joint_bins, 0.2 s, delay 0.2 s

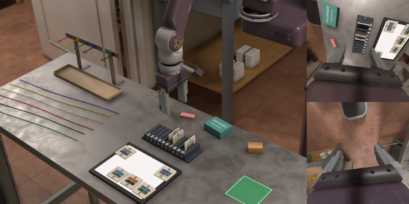R joints -34 8 27 102 0 42 34, 350 12 285, 0 0 -100, 0 100 0, 94. L joints 86 38 18 95 0 29 -86, 89 596 156, 0 -1 -100, 0 100 -1, 70. Torso joints 855. Camera -785 1543 1043, 59 -58 -56, -73 -68 -7

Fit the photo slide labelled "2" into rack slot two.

128 128 128 128 128 128 128 255 128 142 131 118 128 121 128 180 128
